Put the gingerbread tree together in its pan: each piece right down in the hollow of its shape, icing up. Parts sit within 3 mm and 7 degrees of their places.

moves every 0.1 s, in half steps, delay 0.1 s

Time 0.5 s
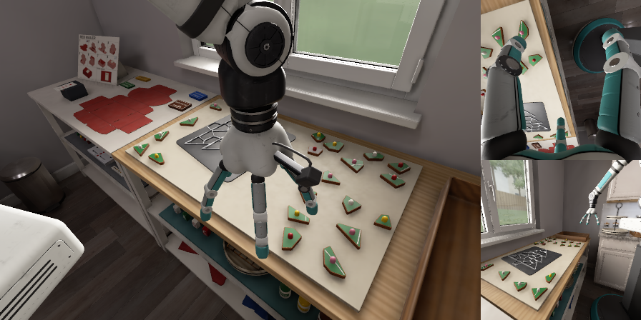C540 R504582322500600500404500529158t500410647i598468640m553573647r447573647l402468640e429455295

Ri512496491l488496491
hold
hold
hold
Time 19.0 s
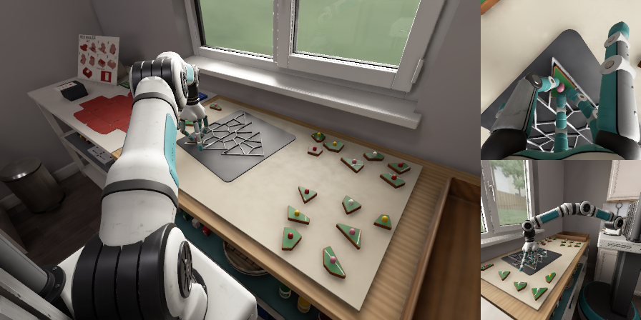C540 R445643466493600495580509559020t500480646i602467638m510514646r490515646l396467637e458550372

R504476491i504499497l493498494
R511474486i504499497l495499496
R528474467i504499496m500501500l497499498
R547478444500496500500i504499496
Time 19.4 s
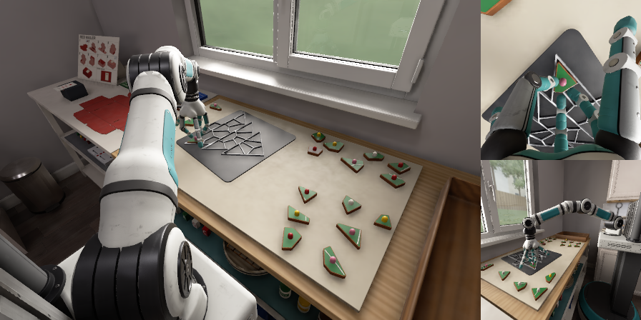C540 R447639464493600495580509559023t500480646i607465635m512516647r489516646l388464630e459543369

R566480423500494500500
R575484409500494500500i506498494
R579490405500494500500
R581494404499494498500
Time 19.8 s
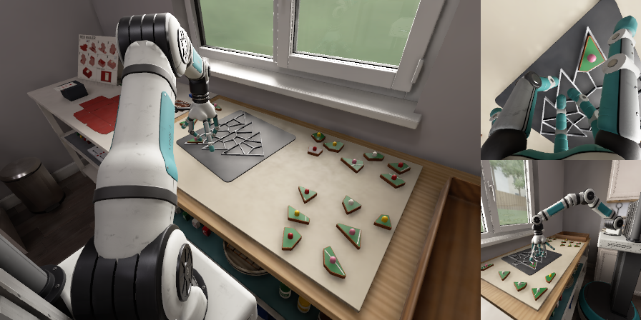C540 R460636450493600495578509562024t500480646i607466635m512516647r489517646l387463629e464528361

R581496404499492498500
R580496402500492500500
R580498402500494500500
R581498404499494498500
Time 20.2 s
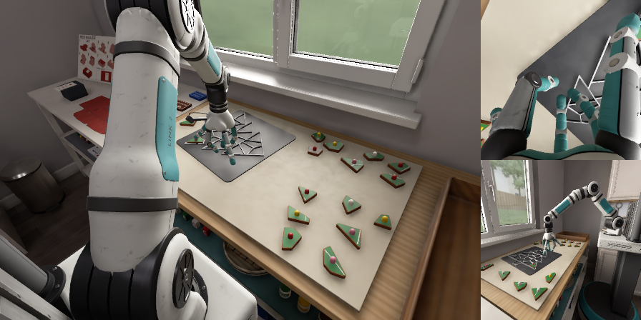C540 R477635429493600495575508566024t500480646i608465633m512516647r489517646l387463629e472514349

R580498407497494499500
R579498405497494499500
R581498404499492498500
R581498404499492498500
